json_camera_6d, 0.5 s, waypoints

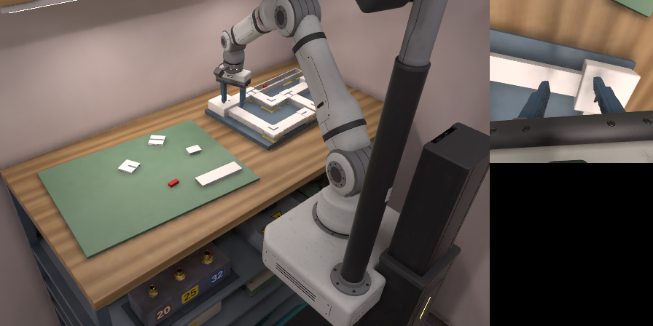R -42 -218 1557, -3 80 61, -89 -30 35, 60. Base. Camera 1744, 4 -79 -61
{"arm": {"position": [-0.042, -0.218, 1.557], "rotation": [-0.458, 0.527, -0.716, -0.889, -0.298, 0.349], "gripper": 0.060}, "base": [0.000, 0.000, 0.000]}

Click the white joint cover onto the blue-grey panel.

{"arm": {"position": [-0.209, -0.158, 1.471], "rotation": [-0.189, 0.589, -0.786, -0.982, -0.139, 0.132], "gripper": 0.060}, "base": [0.000, 0.000, 0.000]}
